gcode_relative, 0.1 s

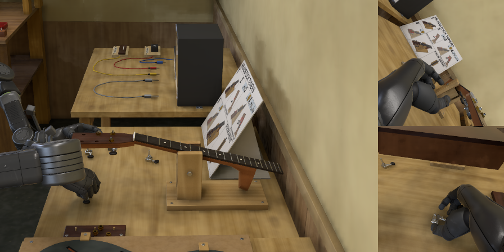R 461 31 32, 21 49 -85, 92 -39 0, 20, tips 15 22 125, 15 71 125, 6 44 75, -10 40 66, -21 39 59. L 506 140 154, 58 -80 14, -81 -58 0, 14, tips 15 -26 124, 15 -67 125, 7 -44 75, -10 -40 66, -21 -39 60. Base. Camera 295 -1468 865, 28 88 -39, 96 -30 2

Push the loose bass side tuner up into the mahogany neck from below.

T1 G91 G1 X0.4 Y1.1 Z-3.8 A0.0 B0.0 C0.0 S20.7
T2 G91 G1 X0.0 Y0.0 Z0.0 A0.0 B0.0 C0.0 S14.3
